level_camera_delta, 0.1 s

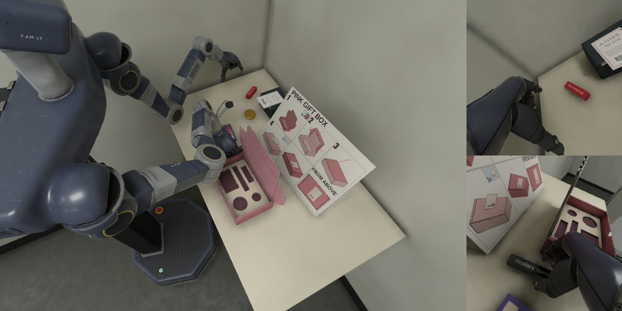R -1 892 587, 29 94 17, 50 0 -87, 19, tips 15 23 124, 15 70 125, 6 43 74, -10 40 66, -21 39 59. L -15 797 965, 7 100 5, -81 9 -58, 72, tips 15 12 123, 15 -106 124, 6 -44 74, -10 -40 66, -21 -39 60. Base. Camera 1779, -1 85 53, 100 1 0

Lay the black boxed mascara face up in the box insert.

R500513500500500500490t500510498i501490498m500500498r500501498l500501498 L500500500500500500499t500500500i500500500m500500500r500500500l500500500
